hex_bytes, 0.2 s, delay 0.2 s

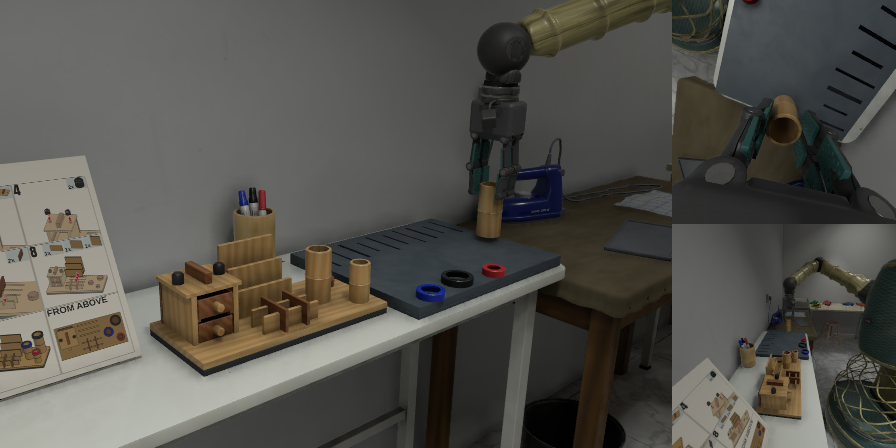R 279 257 1144, 0 100 2, -74 -1 67, 39. Camera 377, 1 28 96, 100 -2 0

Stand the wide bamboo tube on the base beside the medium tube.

9FE85076D7FE7FE7D1BD5
